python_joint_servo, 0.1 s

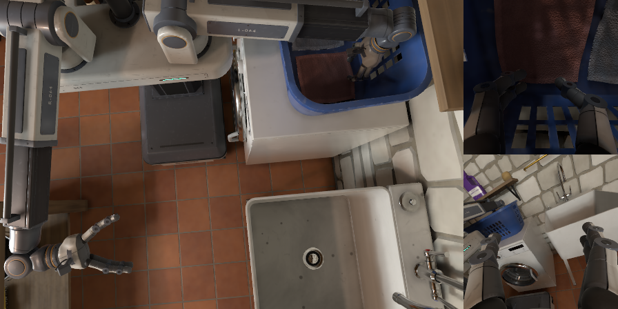R joints 12 77 183 82 -105 8, 606 -44 1062, -9 99 -7, 92 5 -38, 126, tips 0 -75 146, 12 74 147, -12 74 147. L joints 83 85 144 1 -92 -82, 121 699 922, 0 -12 -99, -100 -1 0, 45, tips 0 32 146, 12 -30 147, -12 -30 147. Torso joints 701. Camera 512 273 1866, -14 0 -99, 9 100 -1
right.servo_j([0.201, 1.352, 0.183, 1.436, -1.835, 0.143])
right.gripper.move(0.126)
right.move_thumb(0.000, -0.075, 0.146)
right.move_index(0.012, 0.074, 0.147)
right.move_middle(-0.012, 0.074, 0.147)
left.servo_j([1.447, 1.491, 0.144, 0.019, -1.611, -1.438])
left.gripper.move(0.045)
left.move_thumb(0.000, 0.032, 0.146)
left.move_index(0.012, -0.030, 0.147)
left.move_middle(-0.012, -0.030, 0.147)
torso.move(0.701)

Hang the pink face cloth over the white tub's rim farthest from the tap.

left.servo_j([1.448, 1.481, 0.154, 0.016, -1.617, -1.447])
left.gripper.move(0.046)
left.move_index(0.012, -0.031, 0.147)
left.move_middle(-0.012, -0.031, 0.147)
